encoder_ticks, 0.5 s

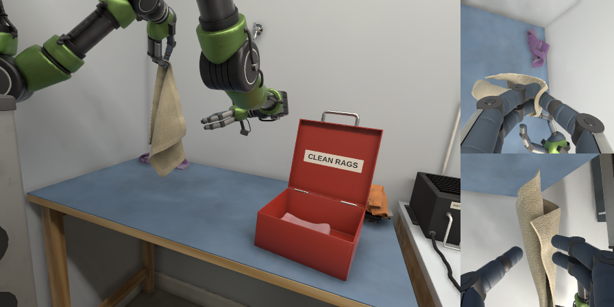R joints 4 28 53 76 -86 158, 557 -43 259, -55 76 -34, -81 -59 0, 34, tips 0 -26 145, 12 25 146, -12 25 146. L joints -49 -2 136 -58 -78 -163, 462 62 442, 55 34 -76, 83 -15 54, 0, tips 0 8 146, 12 -4 147, -12 -6 148. Torso joints 798. Base. Camera -257 -481 397, 89 38 -25, 41 -91 7
2088,2368,2648,2908,1074,3851,34,0,-26,145,12,25,146,-12,25,146,1493,2027,3592,1386,1157,194,0,0,8,146,12,-4,147,-12,-6,148,798,0,0,2048

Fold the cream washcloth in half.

2088,2368,2648,2908,1074,3851,34,0,-26,145,12,26,146,-12,25,146,1493,2027,3592,1385,1157,194,0,0,-20,129,12,16,136,-12,17,136,798,0,0,2048
